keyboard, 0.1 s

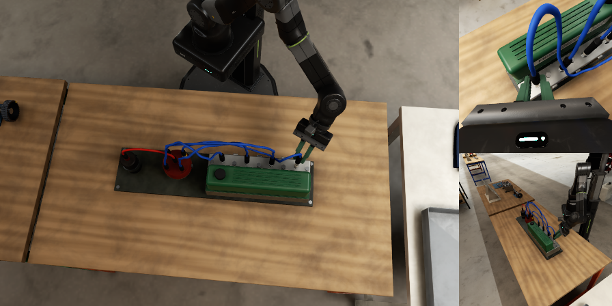R 185 1282 412, -36 76 -55, -84 0 55, 17. Base. Camera 1434, -3 95 32, 100 4 0

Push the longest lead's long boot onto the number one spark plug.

> f4 x17
